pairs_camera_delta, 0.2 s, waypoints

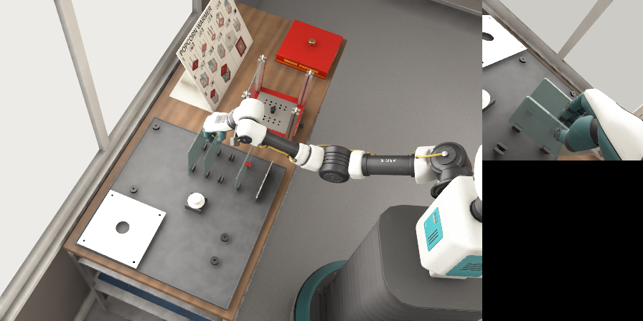R -91 -65 1686, -9 50 86, -96 -29 7, 0, tips 15 39 124, 21 54 125, 4 53 125, -13 51 122, -28 52 110. Base. Camera 1583, 8 -51 -86

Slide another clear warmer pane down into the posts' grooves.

position x=+0 y=-1 z=-3 grip=-1 thumb thumb_x=+4 thumb_y=+31 thumb_z=-15 index index_x=-2 index_y=-16 index_z=-8 middle middle_x=+1 middle_y=-7 middle_z=-4 ring ring_x=+1 ring_y=-5 ring_z=-2 little little_x=+0 little_y=+1 little_z=+0 | base forward=+0 left=+0 turn_left=+0.0
